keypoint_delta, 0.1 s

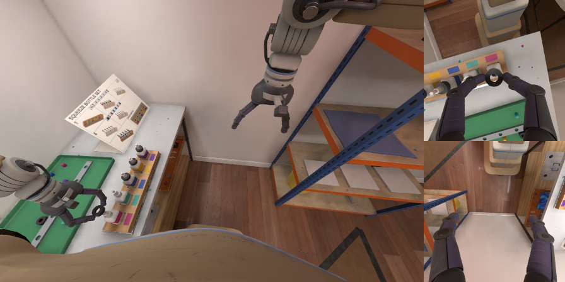R 143 309 294, 0 100 0, -99 0 11, 126, tips 0 -74 146, 0 74 147. L -391 525 109, 26 96 -10, -34 0 -94, 29, tips 0 23 146, 0 -23 146. Base. Camera 1548, 0 79 61, 100 0 0

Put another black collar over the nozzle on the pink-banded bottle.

R500500500500500500500500500i500500500 L500502500505501514495501485t500494498i500508498
